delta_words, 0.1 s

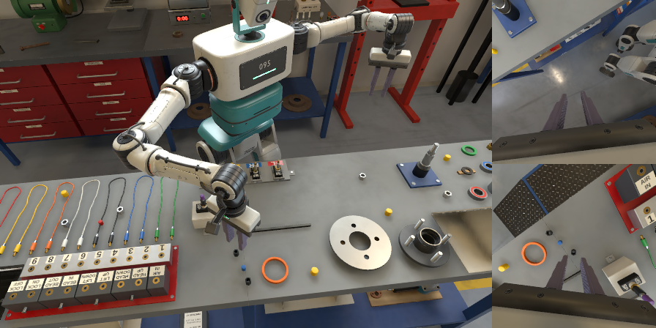R -47 733 399, 0 100 1, -81 0 59, 32. L 494 655 986, 0 100 0, -97 0 25, 34. Base. Camera 797, -2 73 68, 100 3 0

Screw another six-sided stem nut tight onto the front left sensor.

R left 4 down 17 near 10 tipnear 1 ccw 5 L right 0 B500500500
